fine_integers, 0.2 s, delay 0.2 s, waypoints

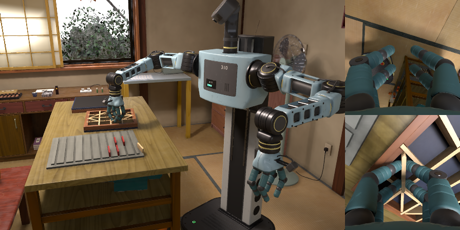R 376 -495 46, 1 0 -100, 32 -95 1, 0, tips 19 -6 130, 19 10 131, -19 9 131, -19 -7 130. L 424 483 89, 0 5 -100, 99 -14 0, 24, tips 19 20 131, 19 -20 131, -19 -20 130, -19 21 131. Base. Camera 1133 915 587, -60 -74 -31, -77 63 0
37555,-49474,4627,30937,5095,134,0,1874,-570,13026,1857,951,13126,-1857,876,13109,-1857,-657,13022,42416,48250,8889,-23498,-20307,-562,2421,1869,2034,13093,1857,-2007,13106,-1857,-1976,13048,-1857,2054,13060,0,0,0

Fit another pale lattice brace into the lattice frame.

37555,-49474,5027,30937,5095,134,401,1874,-913,13056,1857,1310,13145,-1857,1231,13134,-1857,-997,13040,42418,48293,8843,-23531,-20327,-534,2448,1870,2053,13054,1857,-2105,13106,-1857,-1991,13049,-1857,2065,13060,-4,2,6
